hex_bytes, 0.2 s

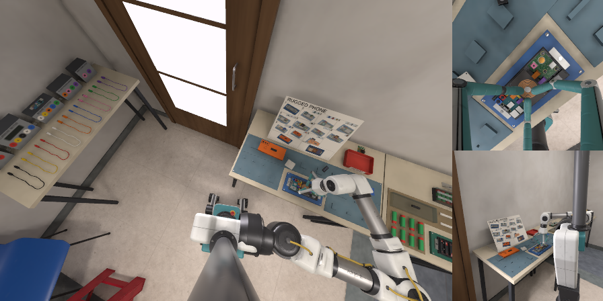R 466 927 116, 1 100 7, -15 7 -99, 16, tips 0 -14 168, 13 7 167, -12 7 168. Base. Camera 949, -1 93 36, 100 1 0

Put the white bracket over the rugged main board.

7C67A27A380E817983E49800800800800800800800800800800800800
